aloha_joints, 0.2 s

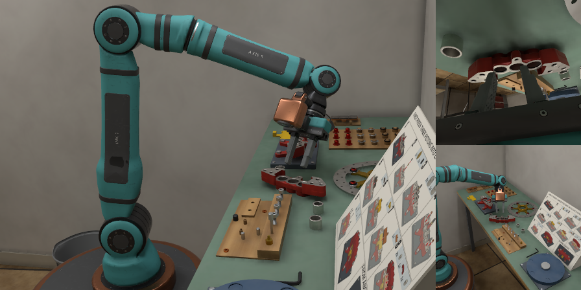R joints -5 3 112 -28 91 132, 578 -58 63, -34 -50 -80, 85 -52 -3, 37. Camera 550 -1178 505, -15 94 -32, 99 12 -9
[-0.091, 0.050, 1.950, -0.487, 1.584, 2.309, 0.33]

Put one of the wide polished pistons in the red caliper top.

[-0.070, -0.065, 2.026, -0.296, 1.376, 2.068, 0.33]
